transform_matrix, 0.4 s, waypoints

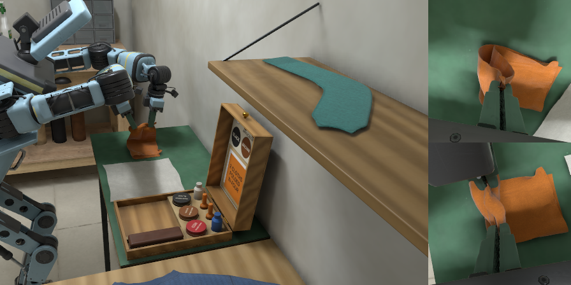R 492 -7 95, 40 0 -92, 1 -100 0, 3. L 563 -4 95, -17 0 -99, 1 -100 0, 3. Base. Camera 234 -1554 799, 33 83 -44, 94 -34 6
right matrix: 0.918 0.009 0.397 0.492 0.010 -1.000 0.000 -0.007 0.397 0.003 -0.918 0.095; gripper: 0.003
left matrix: 0.986 0.006 -0.168 0.563 0.006 -1.000 0.000 -0.004 -0.168 -0.001 -0.986 0.095; gripper: 0.003
base: 0.000 0.000 0.000

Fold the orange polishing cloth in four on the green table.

right matrix: 0.911 0.010 0.412 0.490 0.010 -1.000 0.000 -0.040 0.411 0.004 -0.911 0.084; gripper: 0.004
left matrix: 0.990 0.007 -0.144 0.564 0.006 -1.000 -0.002 -0.038 -0.144 0.001 -0.990 0.084; gripper: 0.004
